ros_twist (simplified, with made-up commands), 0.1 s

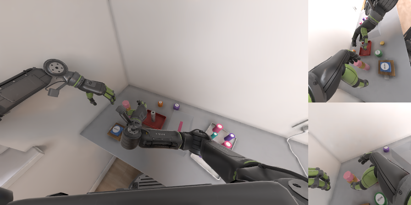R 452 97 194, 69 53 -49, 61 -80 -1, 75, tips 15 2 124, 24 92 125, 6 92 125, -10 41 66, -21 39 59. L 462 241 229, 2 -1 -100, -7 100 -1, 75, tips 15 -2 124, 21 -91 125, 4 -92 126, -13 -92 122, -28 -93 108. Base. Head -3 50. Camera 100 -2 639, 65 -4 -76, -6 -100 0

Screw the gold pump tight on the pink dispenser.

finished: true
